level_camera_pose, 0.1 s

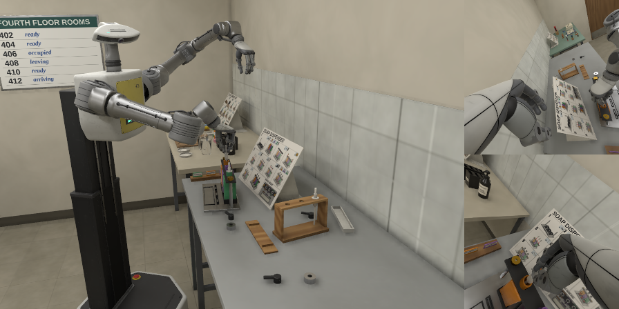R -42 489 1666, 5 100 0, 81 -4 58, 3, tips 17 38 134, 26 58 135, 7 57 136, -12 47 60. L 58 145 1884, 0 100 0, -65 0 76, 33, tips 14 -26 134, 25 -75 136, 7 -75 135, -11 -44 71. Base. Camera 1550, -1 30 96, 100 3 0
R490622667505600500581496558003t500500500i500500500m500500500r500500500 L515536721500600500435500576033t500500500i500500500m500500500r500500500 B500500500

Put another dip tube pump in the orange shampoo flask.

R489628666505600500581496558000t496510497i499496499m499494497 Lt500501500m500499500
